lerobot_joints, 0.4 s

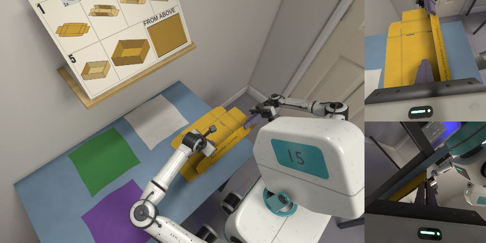R joints -49 87 16 89 1 87 103, 334 -322 35, 10 100 1, -70 6 71, 5. L joints 86 16 -83 99 -85 62 -14, 398 -137 19, -5 -58 -81, -100 9 -1, 0. Torso joints 188. Base. Camera 183 332 969, 36 -41 -84, -73 -69 2
{"right_j1.pos": -48.5, "right_j2.pos": 87.5, "right_j3.pos": 16.3, "right_j4.pos": 89.2, "right_j5.pos": 1.2, "right_j6.pos": 87.1, "right_j7.pos": 103.4, "right_grip.pos": 4, "left_j1.pos": 86.1, "left_j2.pos": 15.6, "left_j3.pos": -82.6, "left_j4.pos": 98.7, "left_j5.pos": -84.8, "left_j6.pos": 62.0, "left_j7.pos": -14.0, "left_grip.pos": 0, "t1.pos": 188.1, "forward.pos": 0.0, "left.pos": 0.0, "turn_left.pos": 0.0}

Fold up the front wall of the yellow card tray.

{"right_j1.pos": -51.8, "right_j2.pos": 96.3, "right_j3.pos": 9.9, "right_j4.pos": 86.7, "right_j5.pos": 10.1, "right_j6.pos": 88.2, "right_j7.pos": 106.4, "right_grip.pos": 5, "left_j1.pos": 85.8, "left_j2.pos": 15.3, "left_j3.pos": -83.3, "left_j4.pos": 98.1, "left_j5.pos": -85.4, "left_j6.pos": 61.9, "left_j7.pos": -14.2, "left_grip.pos": 0, "t1.pos": 188.5, "forward.pos": -0.2, "left.pos": 0.0, "turn_left.pos": 0.0}
